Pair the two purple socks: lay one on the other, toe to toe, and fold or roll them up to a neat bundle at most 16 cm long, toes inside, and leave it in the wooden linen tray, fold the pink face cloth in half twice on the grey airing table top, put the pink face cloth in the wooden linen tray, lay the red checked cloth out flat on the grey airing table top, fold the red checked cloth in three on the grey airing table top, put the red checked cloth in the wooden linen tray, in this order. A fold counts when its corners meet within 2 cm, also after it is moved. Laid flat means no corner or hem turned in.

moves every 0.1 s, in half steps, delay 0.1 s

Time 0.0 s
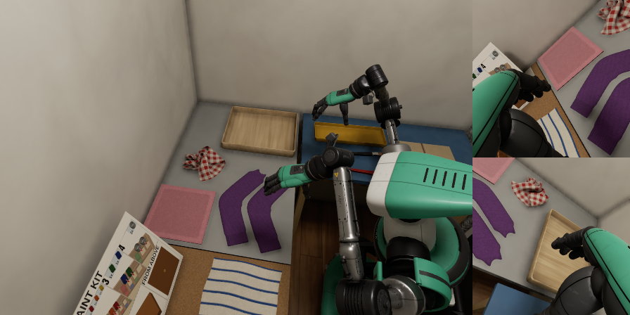C547 R587681475500600501404500529096t515488623i521606624m504606625r487607622l472604602e655694506 L536683392500600499595500470096t515512623i521394624m504394625r487393622l472396602e568675311

hold
R502492500 L502492500e494502504
R506480498500500502500e488492501 L506478498500500502500e485502509
R508464497e484480501 L508462497e483494513
R506452498e486466499 L506450498e489482517
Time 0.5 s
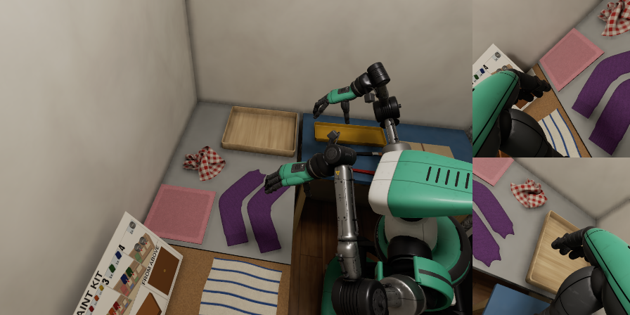C547 R587677475499600500404499529096t515488623i521606624m504606625r487607622l472604602e653691506 L536678392499600500595501470096t515512623i521394624m504394625r487393622l472396602e566674313

R506444498e484458495 L504444500500500500500e491476521
R502448500e492458495 L502450500e495474516
R498456500e498458496 L500456500e501472512
R498460500e502462496 L498460500e503472510
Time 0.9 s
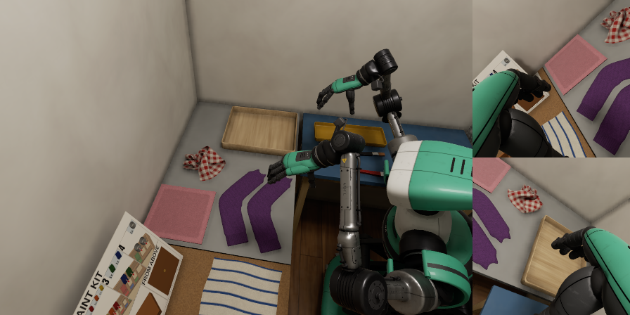C547 R588666474499600500404499529096t515488623i521606624m504606625r487607622l472604602e651684505 L537667392499600500595501470096t515512623i521394624m504394625r487393622l472396602e565670316

R500464500e504464496 L498464502e503472508
R498462500e502462496 L498462500e503472510
R498460500e502462496 L500460500e503472510
R498460500e502462496 L498462502e503474512
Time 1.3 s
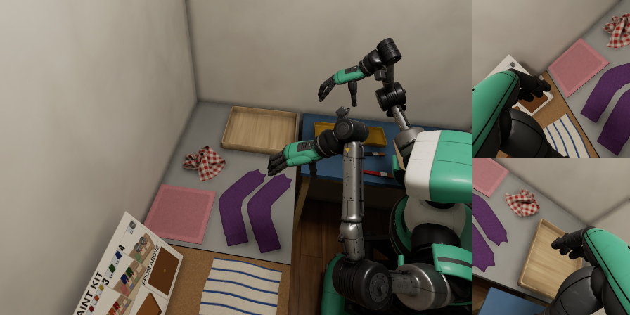C547 R588657474499600500404499529096t515488623i521606624m504606625r487607622l472604602e651676504 L537658392499600500595501470096t515512623i521394624m504394625r487393622l472396602e566664318

R496464500e502464496 L496466502e503478514
R494474502e500472496 L494474500500500498500e499488514
R494488502500500498500e504480500 L494488500e497498514
L496498502e495506512
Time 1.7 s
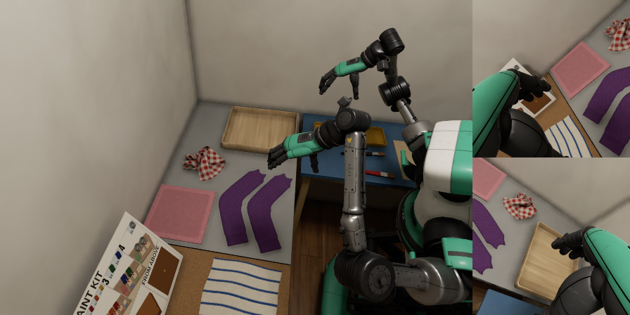C547 R587651475499600500404499529096t515488623i521606624m504606625r487607622l472604602e652668503 L536652392500600500595500470096t515512623i521394624m504394625r487393622l472396602e566659321

R500502500
R500500500
hold
hold
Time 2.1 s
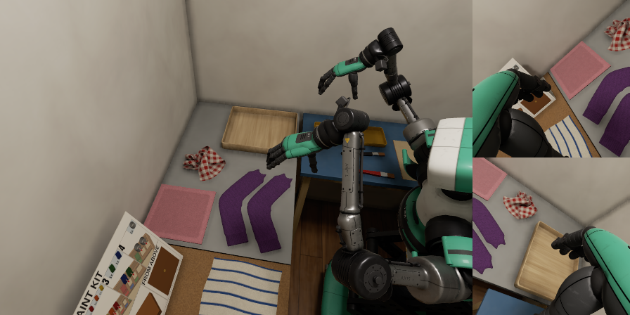C547 R586651475500600500404500529096t515488623i521606624m504606625r487607622l472604602e652667503 L535653392500600500595500470096t515512623i521394624m504394625r487393622l472396602e565660322

B501500501
B506501502
B513503505
B520505508
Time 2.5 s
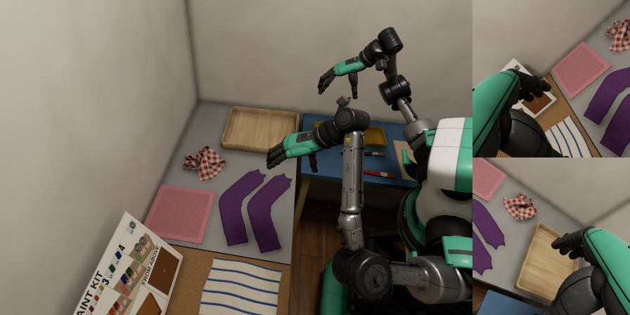C547 R586650475499600500404499528096t515488623i521606624m504606625r487607622l472604602e651667503 L535652392499600500596500470096t515512623i521394624m504394625r487393622l472396602e565660322

B527507511
B532508513
B534509514
B535509515
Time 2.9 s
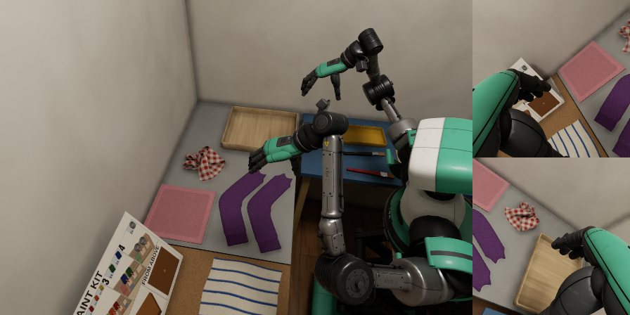C547 R568651472500600500403500525096t515488623i521606624m504606625r487607622l472604602e636667503 L521652388500600500597500474096t515512623i521394624m504394625r487393622l472396602e555660319

B535509515
B534508514
B531507512
B526506510
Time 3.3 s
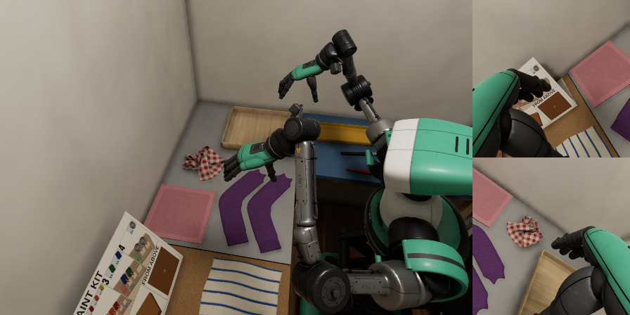C547 R549651469500600500402500521096t515488623i521606624m504606625r487607622l472604602e614667502 L505652382500600500598500478096t515512623i521394624m504394625r487393622l472396602e542660315

B520505508
B513503506
B506502503
hold
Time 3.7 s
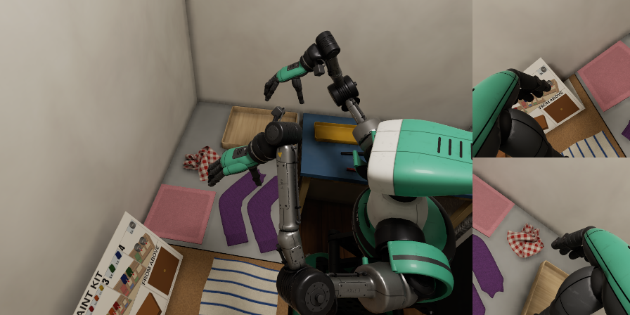C547 R538651467500600500402500519096t515488623i521606624m504606625r487607622l472604602e602667502 L496653379500600500598500480096t515512623i521394624m504394625r487393622l472396602e534660313

hold
hold
hold
hold
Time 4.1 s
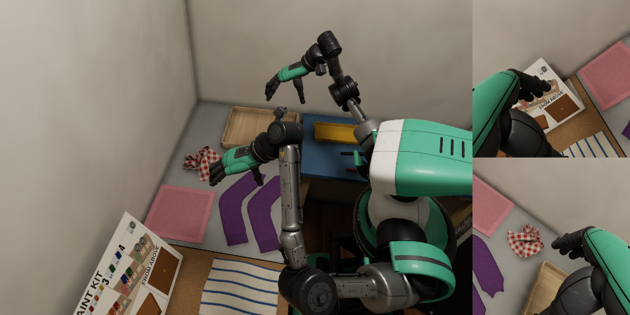C547 R539651467500600500402499519096t515488623i521606624m504606625r487607622l472604602e601667502 L497652379500600500598500480096t515512623i521394624m504394625r487393622l472396602e534660313

hold
hold
hold
hold
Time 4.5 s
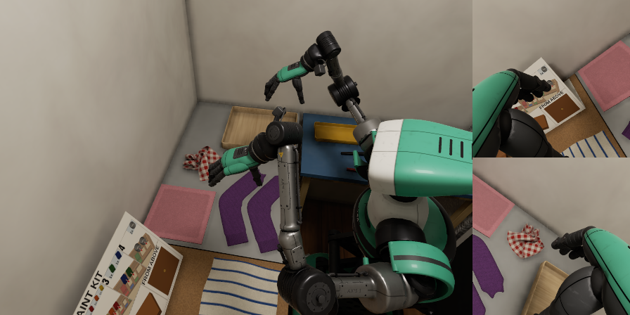C547 R539651466500600500402500519096t515488623i521606624m504606625r487607622l472604602e601667502 L497652379500600500598500480096t515512623i521394624m504394625r487393622l472396602e534660313

L500500500i501500500r500505501
Lm501500500r500528499l501515506
Li502500500m502500500r501560477l505546502
Lr502559452l507563478
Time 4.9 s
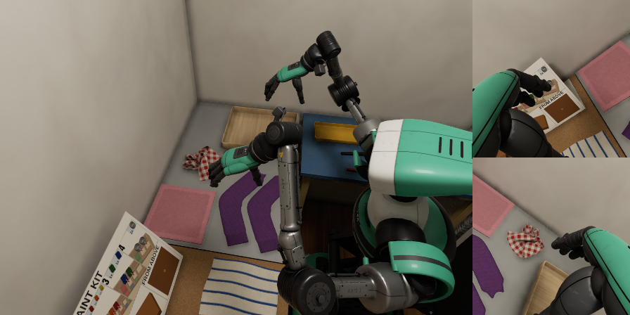C547 R539651467500600500402500519096t515488623i521606624m504606625r487607622l472604602e601667502 L497652379500600500598500480096t515512623i522394624m504394625r487412622l473404606e534660313

Lr504534448l506547454
Lr503508467l504520458
Lr500500488l501501480
Ll500499493
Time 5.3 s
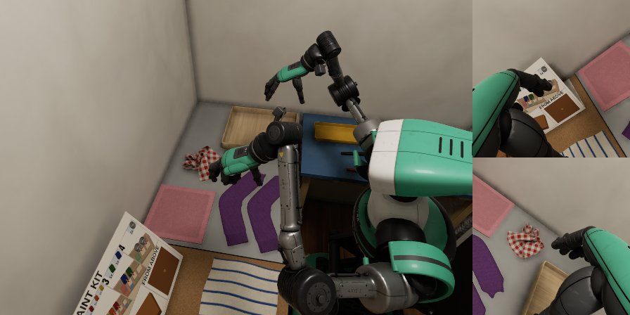C547 R539651467500600500402500519096t515488623i521606624m504606625r487607622l472604602e601667502 L497652379500600500598500480096t515512623i523394624m506394625r491460567l479462563e534660313

Lr499500499l500499497
Ri501500500r500495501 Lr500500499
Rm501500500r500472499l501485506
Ri502500500m502500500r501440477l505454502
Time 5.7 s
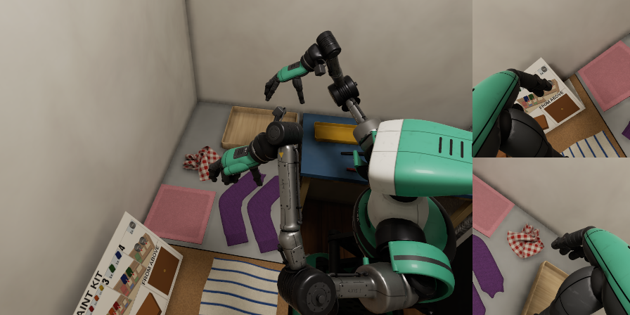C547 R539651466500600500402500519096t515488623i522605624m504606625r487604622l472604602e601667502 L497652379500600500598500480096t515512623i523394624m506394625r490460566l478461560e534660313

Rr502441452l507437478
Rr505466447l506453454
Rr503492468l504481457
Rr500499492l500500479
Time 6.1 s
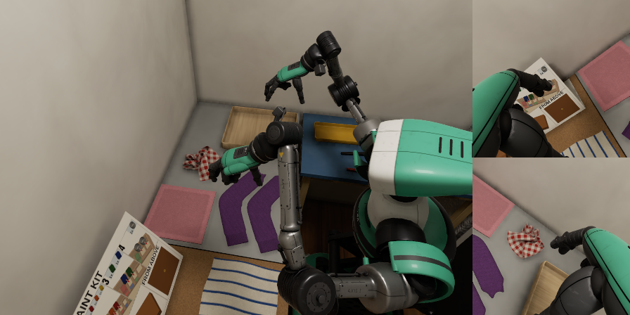C547 R539651467500600500402500519096t515488623i523606624m506606625r490540572l478538573e601667502 L497652379500600500598500480096t515512623i523394624m506394625r490460566l478461560e534660313

Rr500500498l501500496
Rr499500497l501500497
R498502498498500500500
R495504492496498502500l500500498
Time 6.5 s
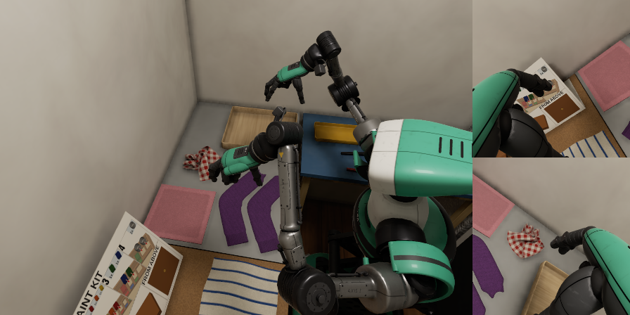C547 R539651466500600500402500519096t515488623i523606624m506606625r490540567l479539561e601667502 L497652379500600500598500480096t515512623i523394624m506394625r490460566l478461560e534660313

R493506484492494503500
R488508477486492503500
R486510471482492505500
R483512463478492506500
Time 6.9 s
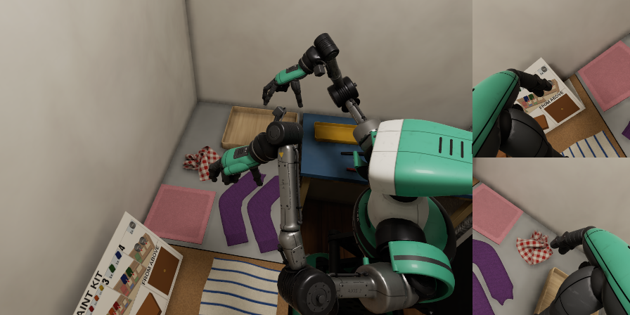C547 R537652462498600492401499514096t515488623i523606624m506606625r490540566l479539560e601668502 L497652379500600500598500480096t515512623i523394624m506394625r490460566l478461560e534660313

R483512457472490506500
R484512451468488506500
R486508443462488505500e511520507
R487504437456488503500e515516507
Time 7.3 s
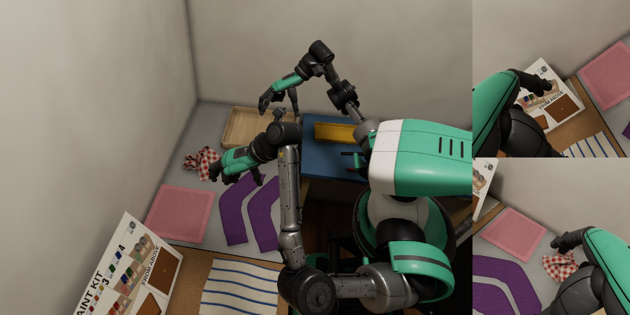C547 R533655451495596471400497507096t515488623i523606624m506606625r490540566l479539560e602672503 L497652379500600500598500480096t515512623i523394624m506394625r490460566l478461560e534660313

R491500432450488504500
R495494432444490502500
R499486432438490498500
R501476436433492495500
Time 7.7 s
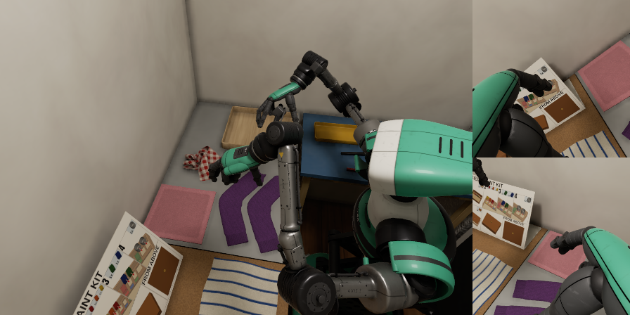C547 R532654435498578437400497499096t515488623i523606624m506606625r490540566l479539560e605677504 L497652379500600500598500480096t515512623i523394624m506394625r490460566l478461560e534660313

R504466444427494491500
R505456452423496487500
R502448466419500482500
R497444482414502478500
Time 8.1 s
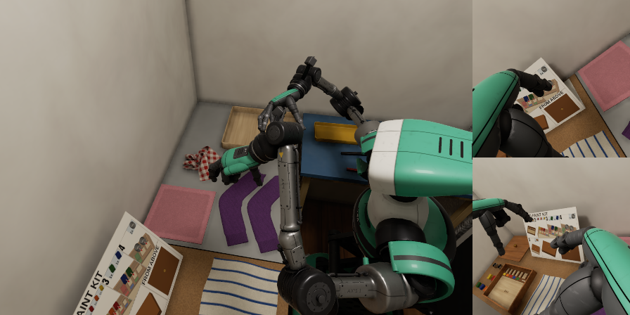C547 R533644422506534406400503495096t515488623i523606624m506606625r490540566l479539560e608683505 L497652379500600500598500480096t515512623i523394624m506394625r490460566l478461560e534660313

R488442501412506474500
R479444522410508470500
R469452540407510466500
R458468561407514460500
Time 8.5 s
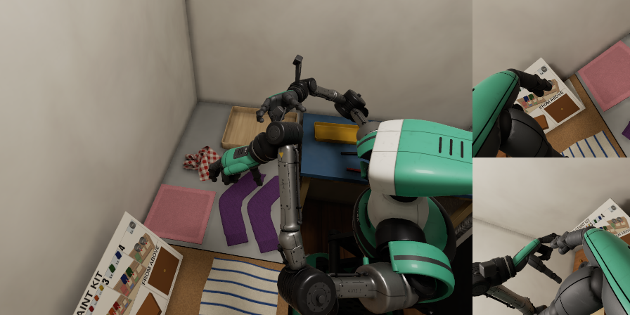C547 R529629424501468405402520492096t515488623i523606624m506606625r490540566l479539560e614687506 L497652379500600500598500480096t515512623i523394624m506394625r490460566l478461560e534660313

R452486580407518456500
R444508592409524456500
R441536602411528454500
R446564610412532452500
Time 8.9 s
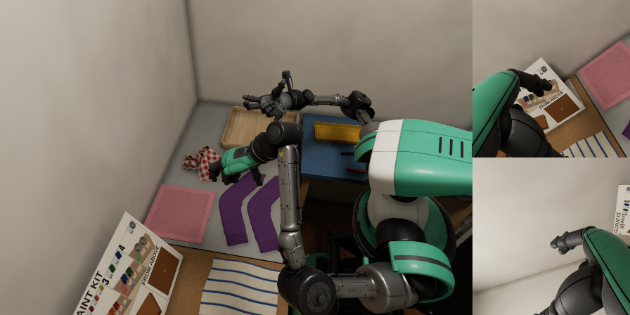C547 R517626444471420448411542484096t515488623i523606624m506606625r490540566l479539560e621688507 L497652379500600500598500480096t515512623i523394624m506394625r490460566l478461560e534660313

R454592612416536450500
R468606609420540452500e520496499
R483598597425542459500e502510500
R497574576429540467500e482524499
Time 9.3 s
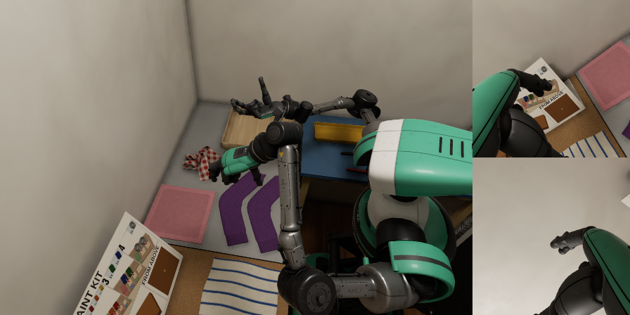C547 R506646470436424513424560474096t515488623i523606624m506606625r490540566l479539560e627687507 L497652379500600500598500480096t515512623i523394624m506394625r490460566l478461560e534660312

R506556556434536469500e468534498
R513556537439530466500e460538495
R514576523439526460500e455540493
R503614518428520453500e461540493
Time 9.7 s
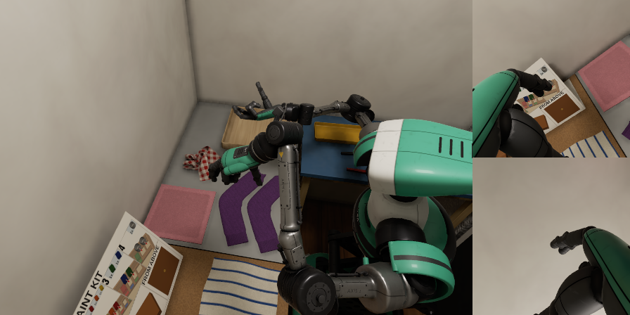C547 R508666484430466562434564460096t515488623i523606624m506606625r490540566l479539560e619695506 L497652379500600500598500480096t515512623i523394624m506394625r490460566l478461560e534660313

R489646517414514452500
R487664511409516454500
R496658502409520456500e489528493
R507642491413522458500e496522494
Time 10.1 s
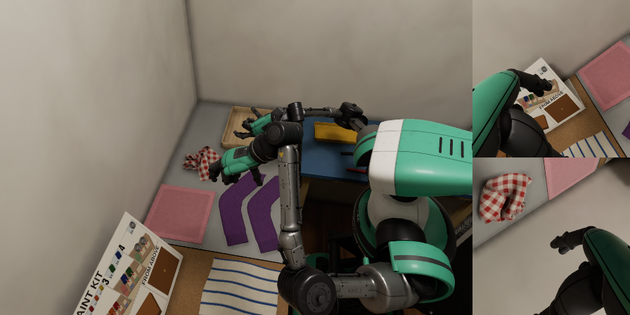C547 R506697486435527571447551432096t515488623i523606624m506606625r490540566l479539560e616700505 L497652379500600500598500480096t515512623i523394624m506394625r490460566l478461560e534660312

R515624481421522461500e498524494
R520606475427524463500e497524492
R524590472433524465500e497522492
R524574472441522466500e500518494
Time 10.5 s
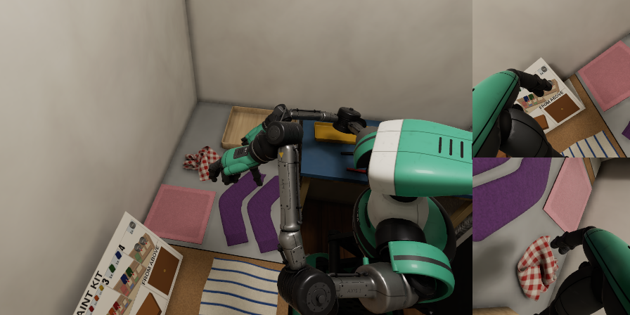C547 R510725481462579548444522420096t515488623i523606624m506606625r490540566l479539560e615705503 L497652379500600500598500480096t515512623i523394624m506394625r490460566l478461560e534660313

R522562472448522470500e498518494
R520546475454520473500e500516494
R519536479462516477500e500514494
R515526483469514480500e500510496
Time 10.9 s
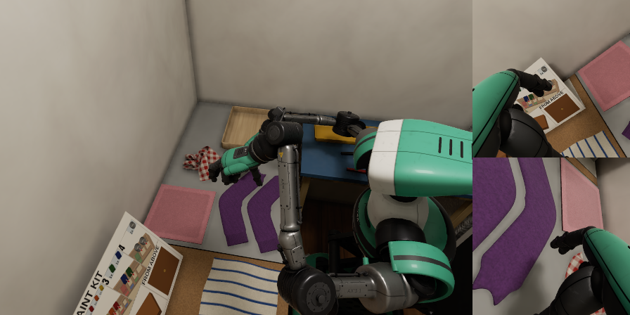C547 R516738474487598518435505424096t515488623i523606624m506606625r490540566l479539560e615709502 L497652379500600500598500480096t515512623i523394624m506394625r490460566l478461560e534660313

R511522483475512484500e500508496
R509516487483508487500
R506508494489506493500
hold
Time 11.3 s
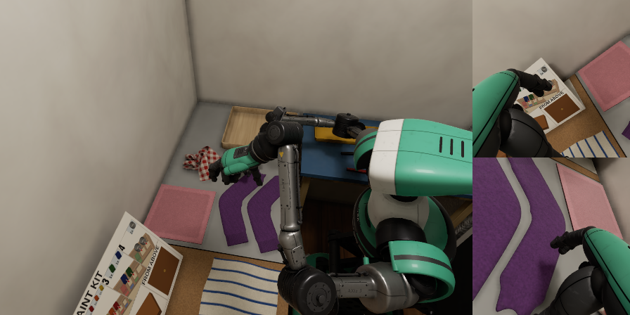C547 R519743471499600502430501429096t515488623i523606624m506606625r490540566l479539560e615711501 L497652379500600500598500480096t515512623i523394624m506394625r490460566l478461560e534660312

R500498500498500500500
R500498500
hold
hold
R502494500t500505501i500491501m500494500 L500522504500510500500t500495501i501509501m500506500e503506480
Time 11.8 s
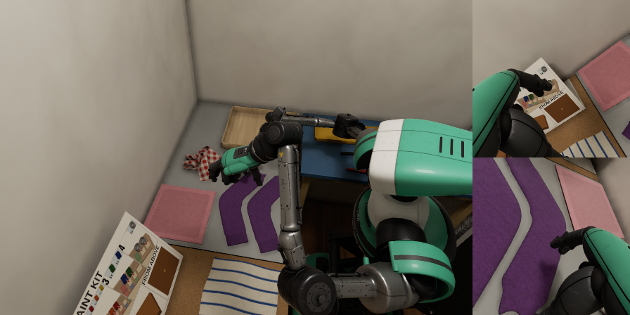C547 R519743470500600500429500429096t515488623i523606624m506606625r490540566l479539560e615711501 L497652379500600500598500480096t515512623i523394624m506394625r490460566l478461560e534660312

R502488500502500500500t500511501i500486501m500489500 L501548510500518500500t500489501i501514501m500511500e505512462
R500490498t500511501i501486501m500488500 L501568514500524500500t500489501i500514501m500512500e503524458
Rt500512500i501489500m500488500 L499578516500530500500t500487500i500512500m500512500e499540462
R500498500t500512500i500489500m500488500 L499586518500534500500t500488500i500512500m500512500
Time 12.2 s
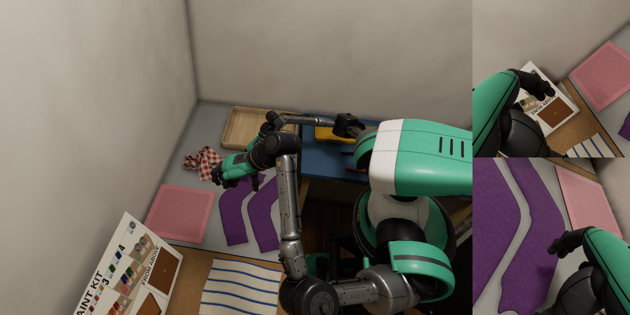C547 R519741470500600501429500429079t515499624i524591626m506595625r490540566l479539560e615711501 L497664381500600499594500466079t515501624i524409626m506405625r490460566l478461560e534665305

Rt500513500i500489500m500488500 L499588520502534500500t500487500i500511500m500512500
Rt500513500i500489500m500488500 L501590520502534498500t500487500i500511500m500512500
Rt500511500i500495500m500488500 L501590518500534498500t500489500i500505500m500512500
Rt500508500i500495500m500495500 L499590518500534500500t500492500i500505500m500505500
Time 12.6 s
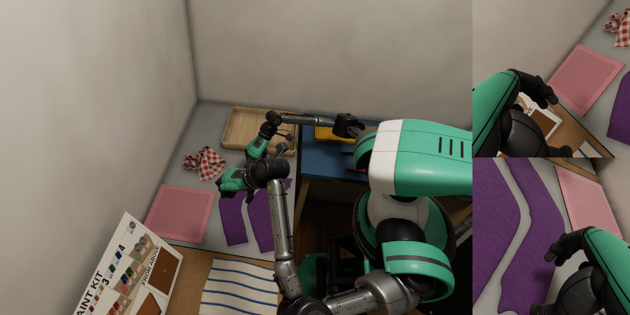C547 R519741470500600501429500429053t515512624i524579626m506582625r490540566l479539560e615711501 L497681385500600500584500446053t515488624i524422626m506418625r490460566l478461560e534675301

Rt500502500i500497500m500495500 L499590520502534500500t500498500m500504500
Rt500502500i500497500 L499590520502534500500t500502500i500501500m501500500
Rt500504499i500497499m500496499l500501499 L499590520500534500500t500496499i500503499m500504499r500500499l501500499
Rt500501500i500499500m501500500 L501590520500534500500t500498500i500501500m500501500r499500500
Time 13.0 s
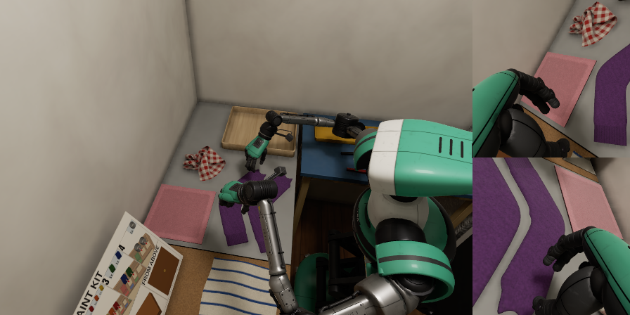C547 R519741470500600501429500429040t515519624i524574626m506574625r490540566l479539560e615711501 L497701390500600500567500426041t515482624i524426626m506425625r490460566l478461560e534687297

Rt500501500 L501590520502534500500t500496500i500503500m500502500r500500499
Rl501500500 L499592518502534500500t500491499i499504499m500504499r500499498l500500498
L499590518500534500500t500501500i500499500m501500500r500500501l500501500
L501584518500532500500m500499500r500500501l500500501
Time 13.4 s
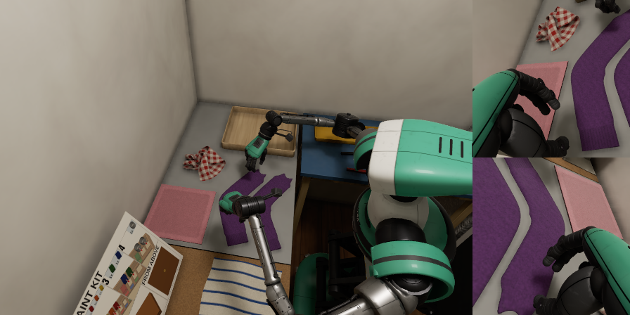C547 R519741470500600501429500429038t515520624i524573626m507574625r490540566l478539559e615711501 L498721394500600500546500411033t515477624i524429625m506428625r490460565l479461559e536697297

L501576518500528500500t500505501l500500501
L501562516502524500500
L501548512502520500500
L500528506500512502500
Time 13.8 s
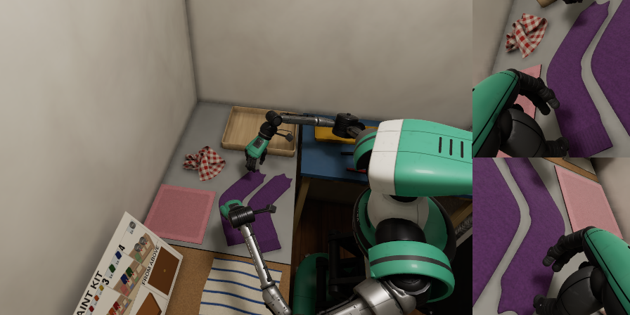C547 R519741470500600501429500429038t515521624i524573626m507574625r490540566l479539559e615711501 L498739398501600500523500403038t515480625i524427625m506427625r490460566l479461560e537706301

hold
hold
hold
hold
R500502500 L500502498
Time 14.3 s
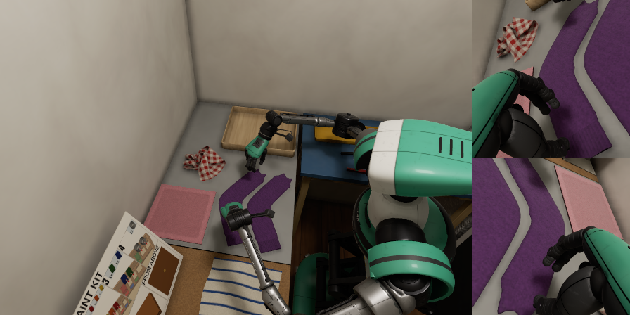C547 R519741470500600501429500429038t515521624i524573626m507574625r490540566l479539559e615711501 L498741399500600500520500402038t515480625i524427625m506427625r490460566l479461560e537707301

R500512500e498520496 L500512500500500498500e505536510
R500524500500500498500e494542494 L500524500e508578522
R500526498e494548494 L500526500e508590526
R498512500500500500500e496536496 Le510568523
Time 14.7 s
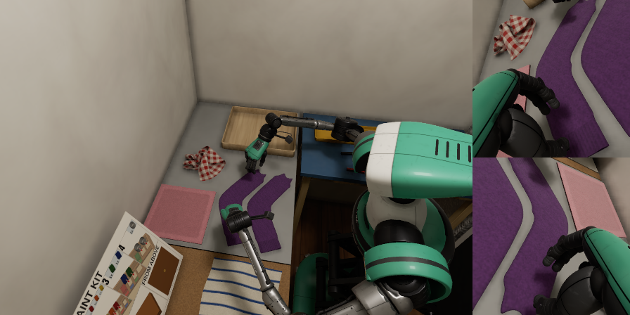C547 R519745470501600500429501429038t515521624i524573626m507574625r490540566l479539559e614715500 L498745398501600500520500402038t515480625i524427625m506427625r490460566l479461560e538715303

R500496500e500516496
L502496500500500502500e505510508
L502498500
R500502500
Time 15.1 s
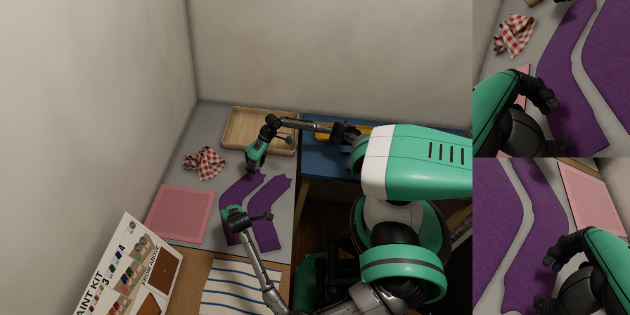C547 R519745470500600501429501429038t515521624i524573626m507574625r490540566l479539559e613720500 L498745398500600500520500402038t515480625i524427625m506427625r490460566l479461560e539724306

hold
R498514500 L500514498
R494534500 L498534494
R492548501 L495548492
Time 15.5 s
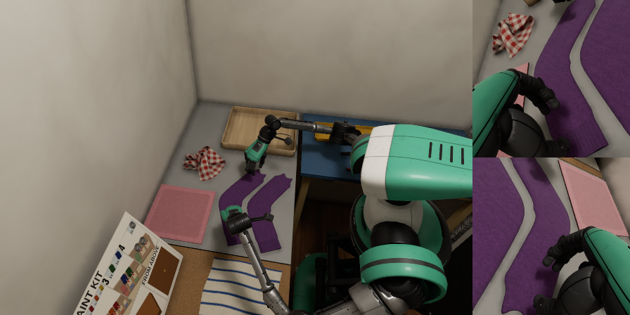C547 R519748470500600500429501429038t515521624i524573626m507574625r490540566l479539559e613720500 L498747398500600500520500402038t515480625i524427625m506427625r490460566l479461560e540724306

R492550503500500502500 L496550494
R496544500 L498544496
R500534500 L500534498
R500520500500500500500 L500520498
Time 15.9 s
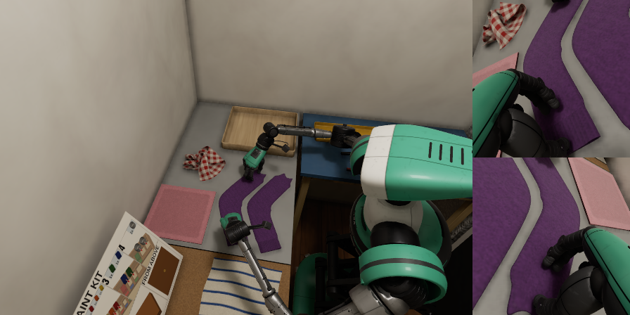C547 R517758470500600500429500429038t515521624i524573626m507574625r490540566l479539559e614724498 L497757397500600500520500402038t515480625i524427625m506427625r490460566l479461560e542728305

R500508500
Ri500501500 L500504500
Rm499500500
hold
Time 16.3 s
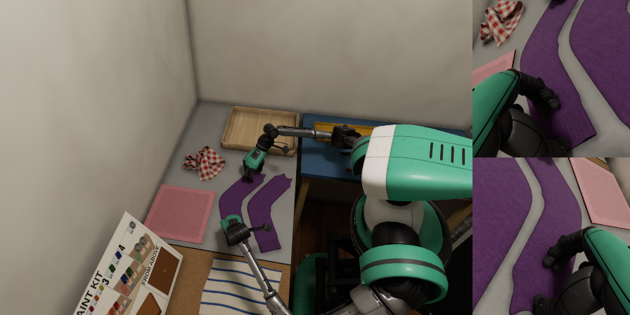C547 R517758470499600500429499429037t515521624i524573625m507573625r490540566l479539559e614724498 L497759397500600500520500402038t515480625i524427625m506427625r490460566l479461560e543729305

hold
L500500500
L500504502
Rt500499500i500502500m500501501 L500506502
L500508500
L498508500
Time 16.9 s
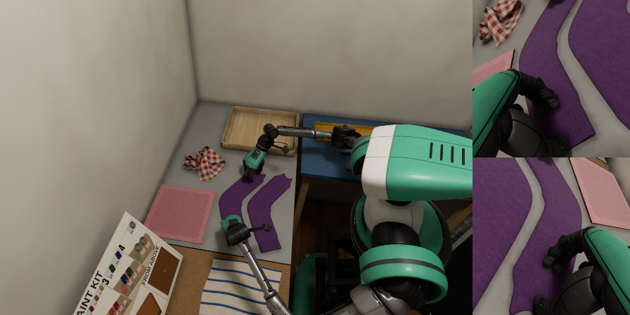C547 R517758470499600500429499429037t515520624i524573625m506573625r490540566l479539559e614724498 L497760397500600500520500402038t515480625i524427625m506427625r490460566l479461560e543729305

L498508500
hold
Rt500502500i500499500m500498500 Lt500496500i500503500m500502501
R498506498t500505500i500496500m500495500 L498508502t500493500i500505500m500504501
R496506496 L498508504i500505500m500505500
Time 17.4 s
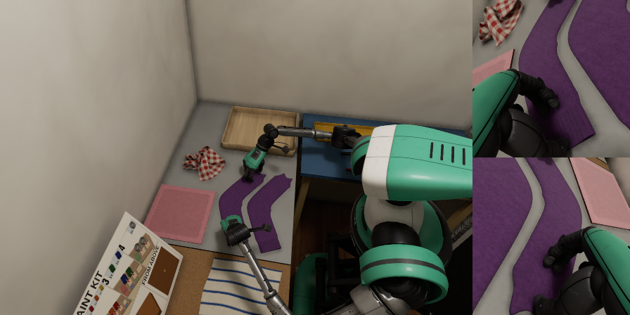C547 R517758470499600500429499429038t515520624i524573625m506573625r490540566l479539559e614724498 L497760397500600500520500402037t515480625i524427625m506427625r490460566l479461560e543729305

R496506496t500504500i500497500m500496500 L498508506t500494500i500505500m500506500
R496506496t500504500i500497500m500496500 L498506506t500495500i500505500m500505500
R496506496i500497500m500496500 L498506506t500495500i500505500m500505500
R496506496t500504500i500497500m500496500 L499508508t500495500i500506500m500506500
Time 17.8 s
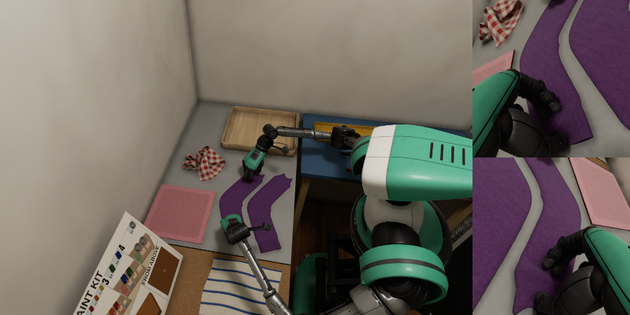C547 R516759470499600500429499429028t515525624i523568625m506568625r490540566l479539559e613725497 L497760398500600500520500402025t515474625i524433626m506434626r490460566l479461560e543729306

R496508496t500504500m500496500 L499506508t500495500i500506500m500505500
R496506496t500504500i500497501m500496501 L498506506t500494500i500506500m500505500
R496506496t500504500m500496501 L496508506t501494500i500506500m500505500
R496508496t500504500i500497501m500496500 L496508506t501494500i500506500m500505500
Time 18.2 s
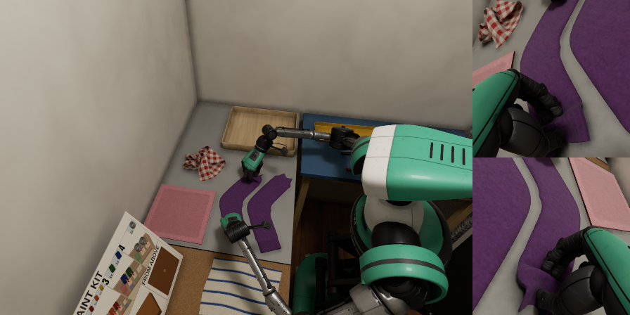C547 R516758469499600500429500429020t515528624i523564625m506563625r490540566l479539559e612725497 L497760399500600500520500402013t514468625i524440626m506440625r490460566l479461560e543729307

R496508496t500504500i501496500m500495500 L498508506t501494500i500506500m500505500
R496506496t500505500i501496500m500495500 L498506506t500494500i500506500m500505500
R494508496t500505500i500496500m500496500 L496508506t500493499i500507499m500506500
R496508496t500505500i500497501m500495500 L496508506t500492499i500507498m500506499
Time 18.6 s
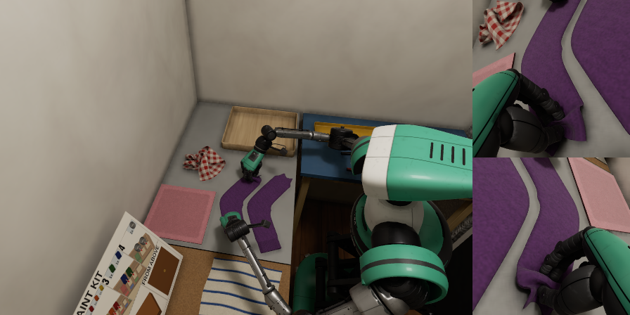C547 R515758468499600500429500429010t515533624i524558625m506558625r490540566l479539559e611726496 L496760401500600500520500402002t515463625i524447626m506446626r490460566l479461560e542729308

R498506498t500505500i500497501m500496500 L498508504t500496499m500506499
Rt500505500i500496500m500495500 Lt501488496i498505498m499504497
Rt500506500i500495500m500495500 L498508502t503475490i496510496m499510494r500500497l500499498
R500508500t500506500i500495500m500495500 Lt505463482i494515493m498515490l501500497
